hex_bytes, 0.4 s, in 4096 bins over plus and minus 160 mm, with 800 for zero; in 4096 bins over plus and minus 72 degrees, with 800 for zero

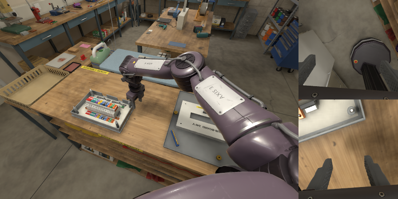R -73 610 502, 0 100 0, 56 0 83, 54. L -511 376 61, 0 100 0, 84 0 55, 110. Base. Head -21 49. Camera 1597, 0 75 66, 100 0 0

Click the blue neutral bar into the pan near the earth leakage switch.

7FA8007FF80080080082480080080080080080000076B8B1749800800
